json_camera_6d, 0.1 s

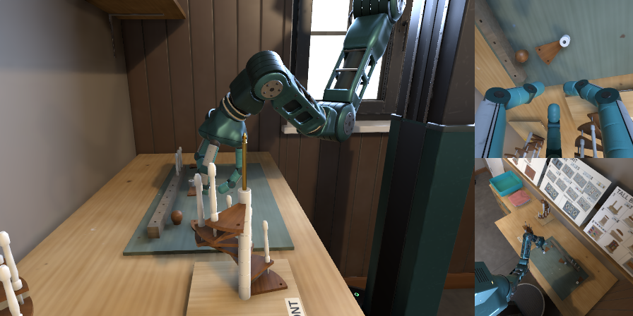R -54 55 566, -25 95 19, 68 31 -67, 31, tips 0 -24 152, 21 12 152, -21 12 152. Base. Camera 337, -1 -96 -28
{"arm": {"position": [-0.054, 0.055, 0.566], "rotation": [0.693, 0.039, 0.719, 0.676, 0.310, -0.668], "gripper": 0.031, "thumb": [0.000, -0.024, 0.152], "index": [0.021, 0.012, 0.152], "middle": [-0.021, 0.012, 0.152]}, "base": [0.000, 0.000, 0.000]}

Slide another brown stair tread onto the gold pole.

{"arm": {"position": [-0.043, 0.077, 0.609], "rotation": [0.766, 0.048, 0.640, 0.590, 0.342, -0.732], "gripper": 0.031, "thumb": [0.000, -0.024, 0.152], "index": [0.021, 0.012, 0.152], "middle": [-0.021, 0.012, 0.152]}, "base": [0.000, 0.000, 0.000]}
